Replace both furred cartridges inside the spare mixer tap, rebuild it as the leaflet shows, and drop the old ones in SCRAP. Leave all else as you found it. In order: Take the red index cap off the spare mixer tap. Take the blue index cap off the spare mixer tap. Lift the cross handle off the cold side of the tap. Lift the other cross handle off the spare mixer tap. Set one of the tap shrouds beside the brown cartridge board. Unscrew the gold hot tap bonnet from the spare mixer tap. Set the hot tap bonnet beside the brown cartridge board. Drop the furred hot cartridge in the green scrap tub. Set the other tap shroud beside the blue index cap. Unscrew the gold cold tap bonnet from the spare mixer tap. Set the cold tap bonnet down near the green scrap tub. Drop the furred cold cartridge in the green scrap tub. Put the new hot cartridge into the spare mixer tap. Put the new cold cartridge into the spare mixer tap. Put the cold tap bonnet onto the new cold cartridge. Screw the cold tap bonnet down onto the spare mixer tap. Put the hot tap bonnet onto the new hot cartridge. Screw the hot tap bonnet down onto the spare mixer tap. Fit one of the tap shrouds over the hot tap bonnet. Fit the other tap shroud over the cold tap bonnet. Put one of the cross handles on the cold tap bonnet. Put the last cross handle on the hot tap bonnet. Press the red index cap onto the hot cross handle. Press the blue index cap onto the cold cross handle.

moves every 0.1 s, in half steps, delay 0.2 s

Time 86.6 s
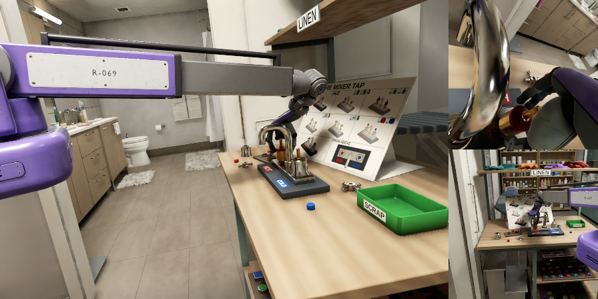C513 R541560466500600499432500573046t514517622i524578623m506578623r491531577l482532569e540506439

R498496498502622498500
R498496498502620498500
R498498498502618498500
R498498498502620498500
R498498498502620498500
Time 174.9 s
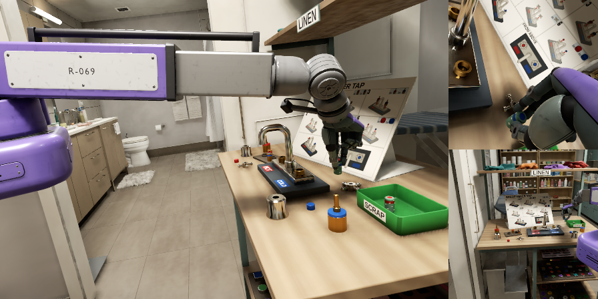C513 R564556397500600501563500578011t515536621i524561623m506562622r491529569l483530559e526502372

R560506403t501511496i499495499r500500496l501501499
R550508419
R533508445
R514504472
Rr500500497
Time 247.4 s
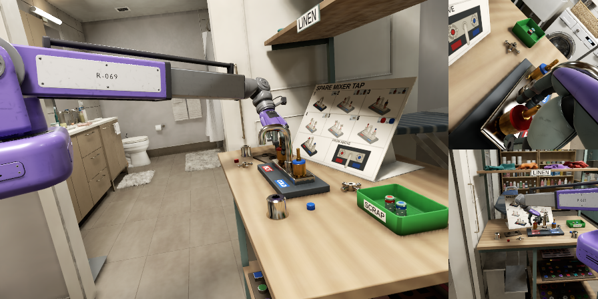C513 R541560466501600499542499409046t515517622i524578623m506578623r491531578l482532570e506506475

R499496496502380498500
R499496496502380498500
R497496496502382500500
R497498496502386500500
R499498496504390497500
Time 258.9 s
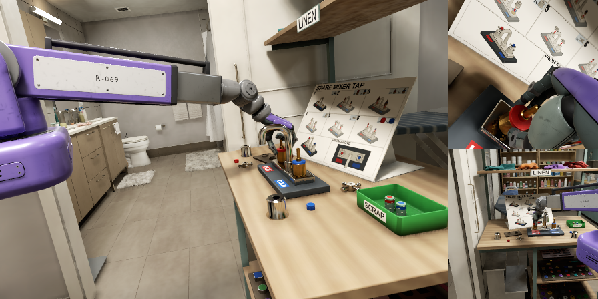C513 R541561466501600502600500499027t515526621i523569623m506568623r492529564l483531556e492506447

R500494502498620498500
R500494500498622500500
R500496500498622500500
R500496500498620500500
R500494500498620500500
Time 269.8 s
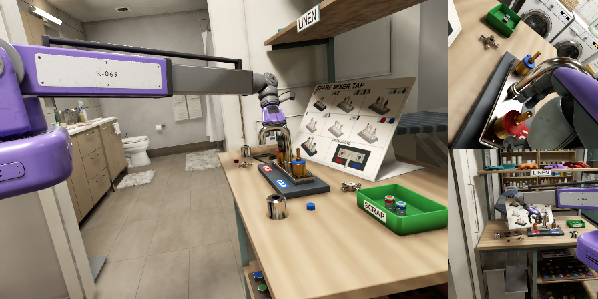C513 R541556466501600498501498400051t515515622i524581623m506580623r491531575l482532566e518503479

R498498498500402500500
R497498496500402498500l500501501
R497498496500402498500
R497496496502402498500
R498488500502416500500t500496500i500504500m500504500
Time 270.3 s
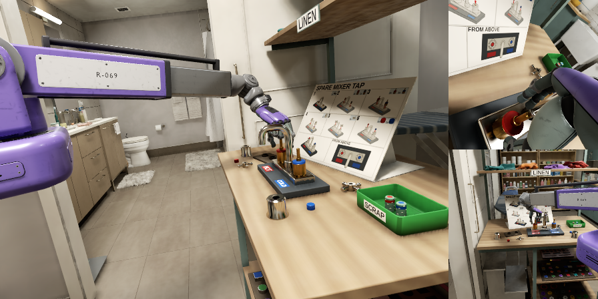C513 R541556466502600499577498436050t515515622i524580623m506580623r491532578l482532570e497502465

R497472505502440500500
R492462517502458498500
R485458536502464498500
R477464556500462500500t500499500
R473472572500460500500
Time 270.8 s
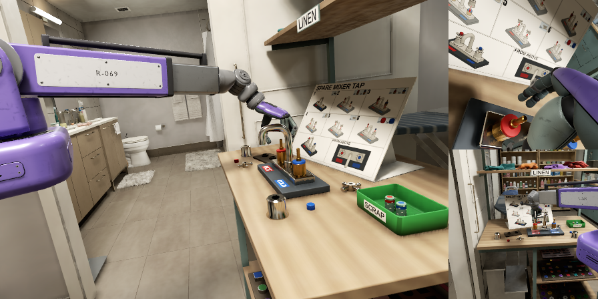C513 R540551468502600500598498479058t515511622i524584623m506584623r491532578l482532570e492499455

R469482585500460502500
R465490596500460502500
R461498602500462502500
R460504606502462500500
R460510608502464500500
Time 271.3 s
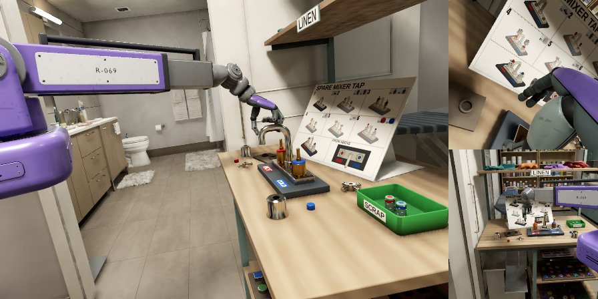C513 R532546491501600500599499516058t515511622i524584623m506584623r491532578l482532570e486494466

R460514608502464500500
R460518606500464502500
R462520604500462502500
R465522598500460502500
R466524591502460502500
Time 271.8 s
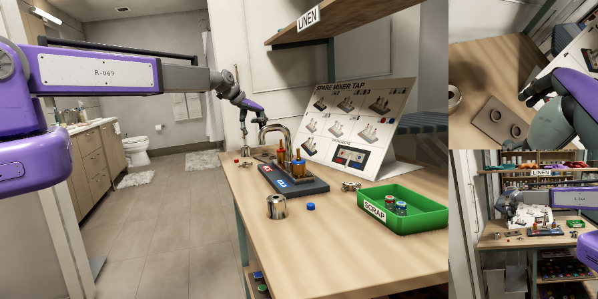C513 R523550518501600499589499545058t515511622i524584623m506584623r491532578l482532570e483497483

R470522577502462502500
R476520564502462502500
R484516543502464500500
R491512523500468500500
R495508509500478502500
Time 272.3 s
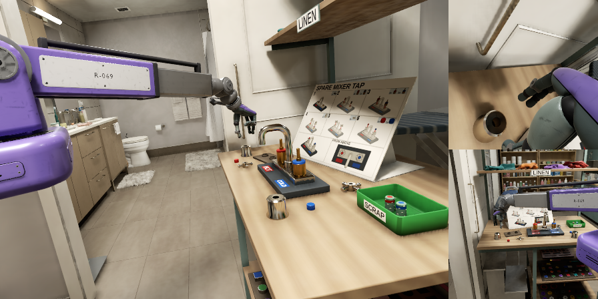C513 R517555536501600500570500572058t515511622i524584623m506584623r491532578l482532570e484502494

hold
hold
hold
hold
hold
R499498496
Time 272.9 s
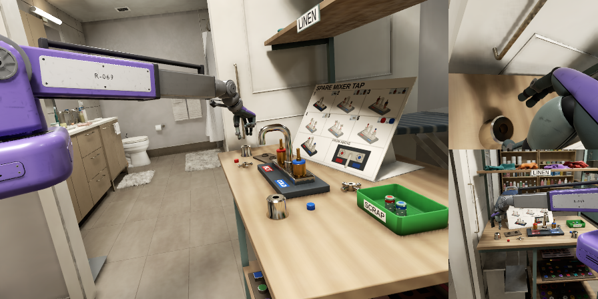C513 R516556538500600500563500578058t515511622i524584623m506584623r491532578l482532570e486503494

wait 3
R500520498
R499544496
R499558496
R499556496t500502500i500497500m500498500
R500546498t500505500i500494500m500495500
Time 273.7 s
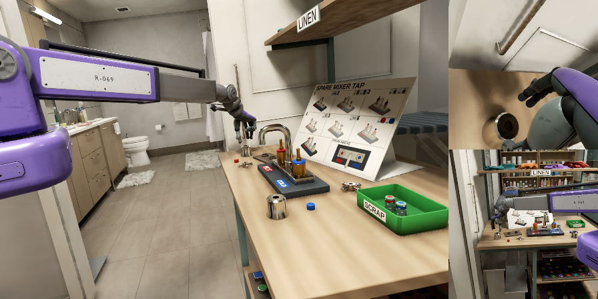C513 R516564537500600500563500578058t515511622i524584623m506584623r491532578l482532570e486509494

R500536498i500494500m500495500
R500518498i500495500m500495500
Rt500502500i500495500m500495500
Ri500495500m500495500
Rt500502500i500495500m500495500
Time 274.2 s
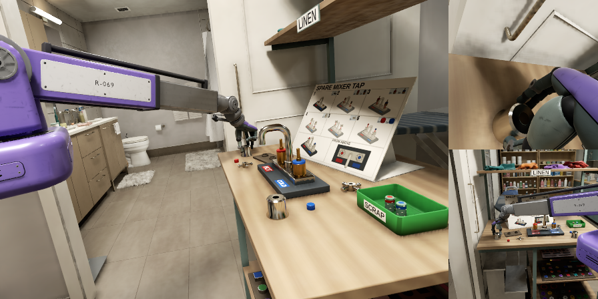C513 R516572538500600500563500578046t515516622i524577623m506577623r491532578l482532570e486516494

Rt500503500i500495500m500495500
Rt500504500i500496500m500495500
Rt500499500i500501500m500494500
Rt500505499i500498500m500497499
Rt501515497i499494499m500494498r500499496l501499497
Rt501519496i499491499m500493497l502499496
Rt501515497i499494499m500494498r500499496
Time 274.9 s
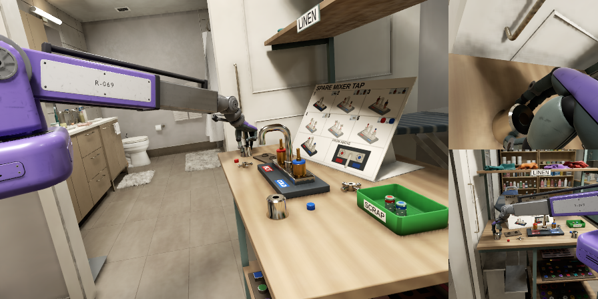C513 R516572537500600500563500578039t515517622i524571623m506571623r491532578l482532570e486516494

Rt501516496i499492498m500492497r500499496l502500496
Rr500499496l501499496
R499494496t501517496r500499496l501499496
R499486496500504500500i499492499r500499496l501499496
R506472481500510500500t501518496r500499496l501500496
R514458458502520500500i499491499m500491497r500499496
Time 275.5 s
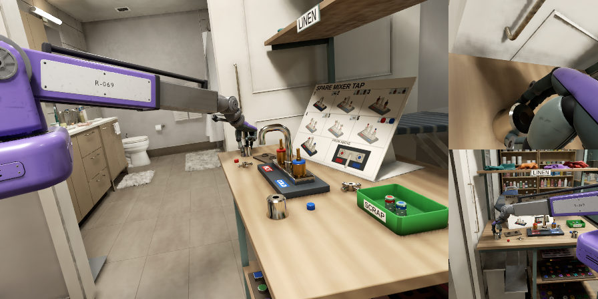C513 R516571537500600500563500578037t515518622i524571622m506571623r492530571l483530562e486515494

R525448430502526498500r500499496l500500498
R530442411500526500500t502521495i499490498m500490497r500500496l500500498
R535444400500524500500t502523494i499489498m499489496r500500496l500501498
R537444398500522500500
R538446396500520500500r500500497
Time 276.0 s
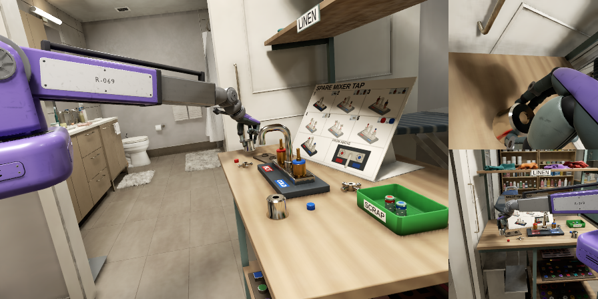C513 R521561523500600500575500566037t515519622i524570623m506571623r492529566l483530558e486505482

R536448396498518500500i498489498
R538448396498518500500
R536452396498518500500
R538452394500518498500
R538456392500520498500
